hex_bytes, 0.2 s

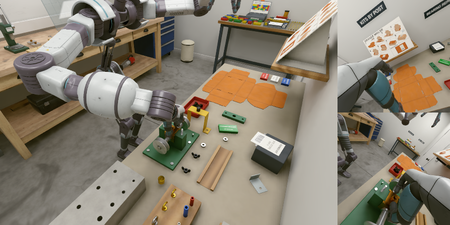R 25 563 583, 6 100 3, 46 -5 89, 16, tips 24 32 133, 26 82 135, 9 54 93. L 293 194 1154, 0 100 0, -91 0 42, 119, tips 22 14 152, 30 -130 154, 6 -130 154. Base. Camera 656, 0 63 78, 100 0 0

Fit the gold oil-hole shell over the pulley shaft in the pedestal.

7F88106E0800800800E6D80D80E7F280D7BF7EF8007FF7F1800800800800800800000800800800800800800800800800800800800
